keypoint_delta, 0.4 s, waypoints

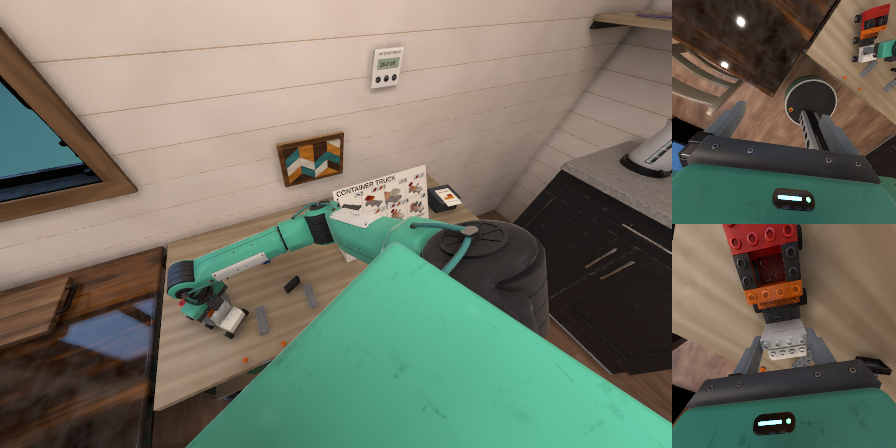R -365 707 260, 0 100 0, 36 0 93, 63. L -500 297 -111, 0 100 0, 70 0 72, 110. Base. Head -46 49. Camera 797, 0 75 66, 100 0 0

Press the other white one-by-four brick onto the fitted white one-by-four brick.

R501515499504500514496499489 L499501500 B500500500
